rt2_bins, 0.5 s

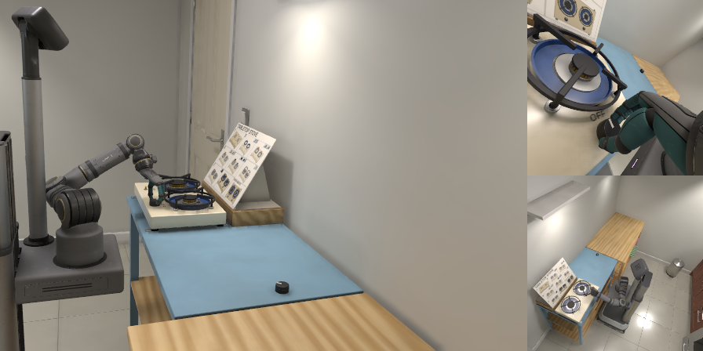R 322 260 83, 1 0 -100, 47 -88 1, 34, tips 10 15 105, 14 60 105, 2 61 105. Base. Camera 44 -1400 605, 37 90 -24, 93 -37 7

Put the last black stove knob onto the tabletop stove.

0 128 128 128 128 128 128 102 130 122 128 130 135 128 129 135 128 128 128 128
